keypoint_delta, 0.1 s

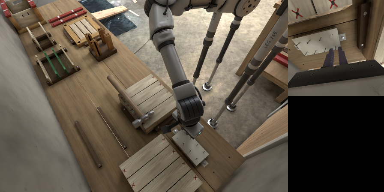R 129 643 241, 11 99 7, -60 0 80, 16. Base. Camera 686, -6 84 54, 100 7 0

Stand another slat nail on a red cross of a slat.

R500500500490500513509500487 B500500500
